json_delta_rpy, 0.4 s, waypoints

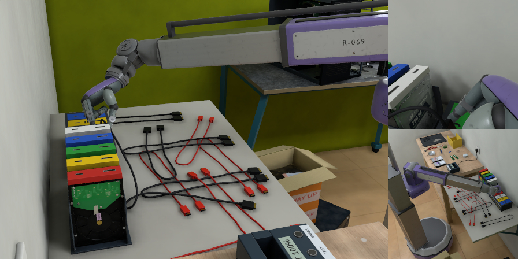R 626 -528 123, 20 65 -73, 96 -29 0, 3, tips 15 31 122, 15 65 123, 7 33 71, -8 29 64, -17 31 57. Base. Camera 1019 438 604, -52 -74 -43, -82 57 2

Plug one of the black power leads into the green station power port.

{"arm": {"position": {"x": 2.8, "y": 5.1, "z": -1.7}, "rotation": {"roll": 2.3, "pitch": -0.6, "yaw": -0.2}, "grip": 0.00, "thumb": {"thumb_x": 1.2, "thumb_y": 9.1, "thumb_z": -2.9}, "index": {"index_x": 0.7, "index_y": -6.3, "index_z": -1.0}, "middle": {"middle_x": 0.0, "middle_y": 0.0, "middle_z": 0.2}, "ring": {"ring_x": 0.3, "ring_y": 0.3, "ring_z": -0.7}, "little": {"little_x": 1.1, "little_y": 0.3, "little_z": 0.7}}, "base": {"forward": -0.1, "left": -0.1, "turn_left": 0.0}}
